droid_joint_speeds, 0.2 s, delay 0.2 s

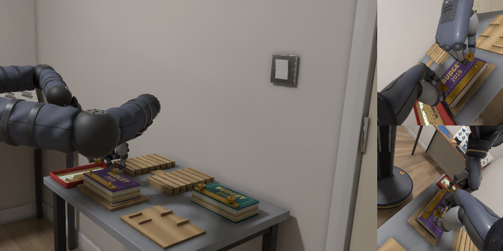R joints 84 42 -85 93 119 -75 -67, 487 -113 108, 1 0 -100, -39 92 0, 9, tips 15 30 124, 15 63 125, 7 44 65, -10 42 58, -22 41 53. L joints 91 25 -96 121 51 -85 92, 467 4 109, 1 -1 -100, -99 14 -1, 9, tips 16 -30 124, 15 -63 125, 7 -45 64, -10 -43 57, -22 -42 52. Torso joints 605. Base. Camera 104 -1150 482, 50 84 -21, 86 -51 4

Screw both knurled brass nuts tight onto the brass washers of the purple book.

[0.00, 0.02, -0.02, 0.05, 0.01, 0.01, 0.00, 1.00, -0.002, -0.007, 0.002, -0.001, 0.012, 0.003, 0.000, 0.000, 0.000, 0.000, 0.006, -0.005, 0.000, 0.000, 0.000, -0.01, -0.04, 0.00, 0.02, 0.01, -0.08, 0.12, 1.00, -0.001, 0.016, 0.004, 0.000, -0.016, 0.003, 0.000, 0.003, 0.006, 0.000, 0.000, 0.000, 0.004, 0.002, 0.005, -0.001, 0.000, 0.000, 0.00]
